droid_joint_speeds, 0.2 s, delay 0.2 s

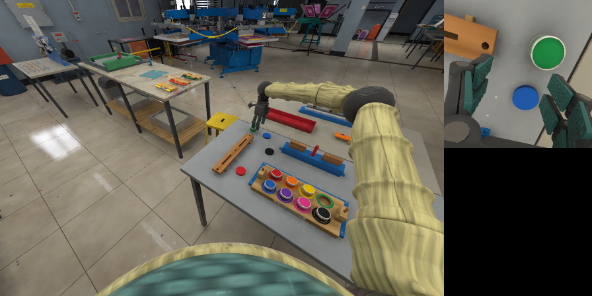R joints 102 32 59 63 112 74 -26, 955 -310 97, -1 1 -100, 77 -64 -1, 72. Torso joints 686. Base. Head -4 43. Camera 133 -7 680, 72 -6 -69, -8 -100 0

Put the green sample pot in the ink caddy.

[-0.10, -0.16, 0.04, -0.32, 0.04, 0.05, -0.14, 0.35, 0.000, 0.000, 0.000, 0.00, 0.00, 0.00]
